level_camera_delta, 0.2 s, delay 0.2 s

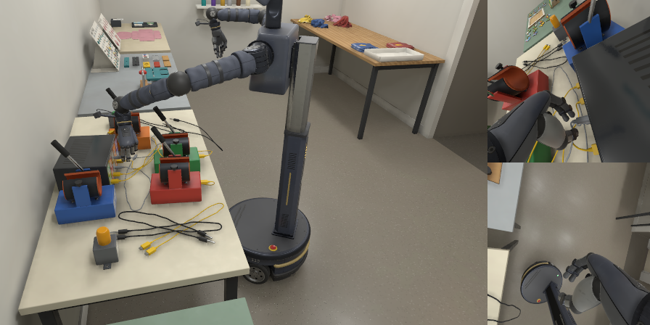R -134 580 2169, 5 74 -67, 35 62 71, 28, tips 15 25 125, 24 68 125, 6 69 125, -10 40 66, -22 39 60. L -487 821 1370, -13 98 16, -40 -20 89, 20, tips 15 -29 124, 24 -64 125, 6 -64 125, -10 -40 65, -21 -39 58. Base. Camera 1711, 2 52 85, 100 -4 0

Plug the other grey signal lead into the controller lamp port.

R499500500500500500501t500500500i500500500m500499500r500501499l500500499 L507499501500500500501t500499500i501500500m500500500r500500502l500500501 B500500500
